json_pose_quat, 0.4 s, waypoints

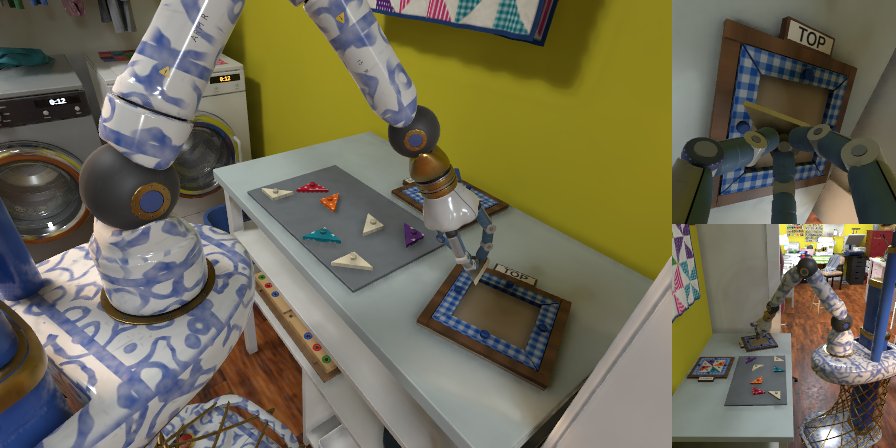R 408 -368 95, 22 -48 -85, -33 -86 40, 9, tips 0 -13 146, 12 6 146, -10 6 146. Base. Camera -168 -445 520, 70 43 -57, 55 -83 4
{"arm": {"position": [0.408, -0.368, 0.095], "rotation": [0.231, 0.952, -0.137, 0.149], "gripper": 0.009, "thumb": [0.000, -0.013, 0.146], "index": [0.012, 0.006, 0.146], "middle": [-0.010, 0.006, 0.146]}, "base": [0.000, 0.000, 0.000]}

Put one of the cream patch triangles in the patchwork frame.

{"arm": {"position": [0.387, -0.453, 0.076], "rotation": [0.095, 0.991, -0.089, 0.041], "gripper": 0.000, "thumb": [0.000, -0.009, 0.144], "index": [0.006, 0.003, 0.143], "middle": [-0.004, 0.002, 0.143]}}
